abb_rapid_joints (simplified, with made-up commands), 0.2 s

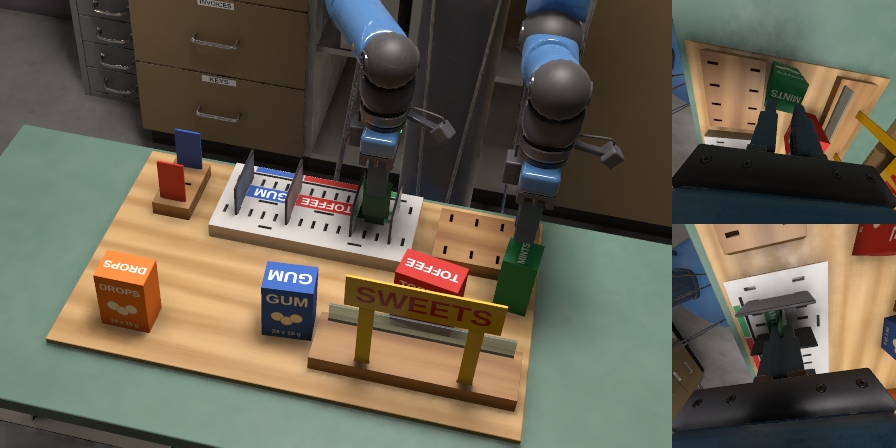R joints -40 24 80 0 -104 113, 462 108 115, 0 0 -100, 96 29 0, 3. L joints 18 10 108 0 -114 -91, 472 340 156, 7 2 -100, 96 28 7, 20. Torso joints 830. Base. Camera 1453 538 1078, -64 -32 -70, -49 87 5
T_ROB_R: MoveAbsJ [-40.3,24.2,79.6,0.1,-103.6,113.5], v10, fine, tool0;
T_ROB_R: g_MoveTo 2.7;
T_ROB_L: MoveAbsJ [17.7,9.6,108.3,0.0,-113.8,-91.1], v10, fine, tool0;
T_ROB_L: g_MoveTo 20.3;
Set_torso [830.5];
Set_base [0.0,0.0,0.0];

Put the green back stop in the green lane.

T_ROB_R: MoveAbsJ [-40.3,24.0,79.0,0.1,-102.7,113.5], v30, fine, tool0;
T_ROB_R: g_MoveTo 0.0;
Set_base [0.1,0.1,0.0];
